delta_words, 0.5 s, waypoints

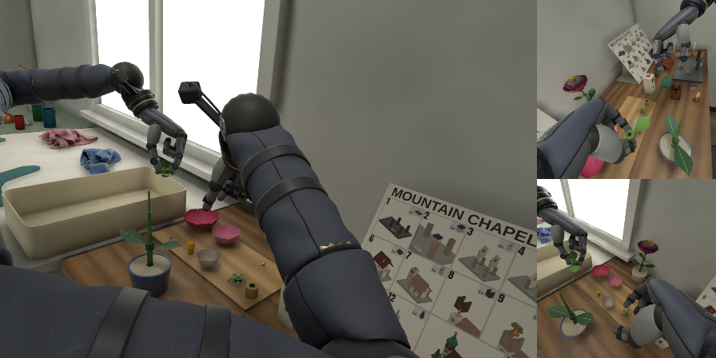R -66 252 554, -42 89 18, 40 0 92, 18, tips 15 23 124, 15 70 126, 6 44 74, -10 40 66, -21 39 59. L -201 267 722, 2 93 -37, -100 1 -5, 4, tips 15 -34 124, 16 -61 125, 7 -45 63, -10 -43 56, -22 -41 51. Camera 503, 4 35 94, 99 -11 0

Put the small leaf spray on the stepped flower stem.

R right 0 open 1t500500500i500500500m500500499r500500500l500500499 L right 8 up 21 near 77 cw 10 close 4t501491498i501509497m500500500r500500500l500500501
